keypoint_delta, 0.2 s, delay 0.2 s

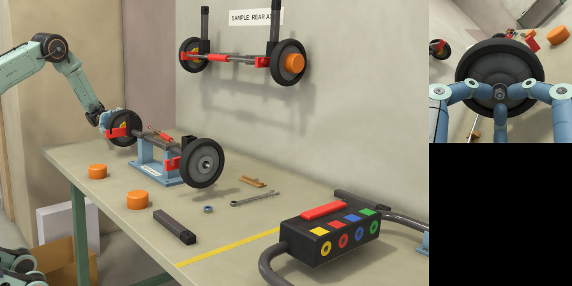R -341 323 1438, 59 0 -81, -20 97 -15, 22, tips 0 -19 133, 16 9 133, -17 9 133. Base. Camera 422, 1 25 97, 100 -2 0

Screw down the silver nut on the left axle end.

R499500499520527515480472486i499500500m500500500 B500500500
